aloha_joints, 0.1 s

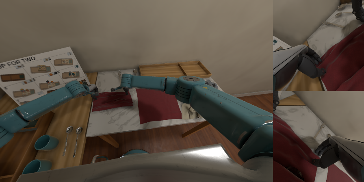R joints 69 6 -89 71 33 -69 76, 547 11 856, -7 0 -100, 100 0 -7, 23, tips 15 28 124, 21 65 125, 4 66 126. L joints 54 45 -71 95 32 -60 58, 537 235 855, -3 0 -100, -100 0 3, 26, tips 15 -26 124, 21 -66 125, 4 -67 125. Torso joints 352. Base. Camera 127 -10 1401, 60 -8 -79, -13 -99 0
[0.948, 0.784, -1.230, 1.660, 0.553, -1.042, 1.005, 0.27, 0.015, -0.026, 0.124, 0.021, -0.066, 0.125, 0.004, -0.067, 0.125, 1.207, 0.105, -1.560, 1.238, 0.582, -1.202, 1.321, 0.23, 0.015, 0.028, 0.124, 0.021, 0.065, 0.125, 0.004, 0.066, 0.126, 0.352, 0.000, 0.000, 0.000]

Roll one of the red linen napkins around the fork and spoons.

[0.945, 0.784, -1.232, 1.660, 0.552, -1.041, 1.006, 0.22, 0.015, -0.032, 0.123, 0.021, -0.065, 0.125, 0.004, -0.067, 0.125, 1.207, 0.107, -1.559, 1.244, 0.581, -1.207, 1.323, 0.21, 0.015, 0.029, 0.125, 0.021, 0.064, 0.125, 0.004, 0.065, 0.125, 0.352, 0.000, 0.000, 0.000]
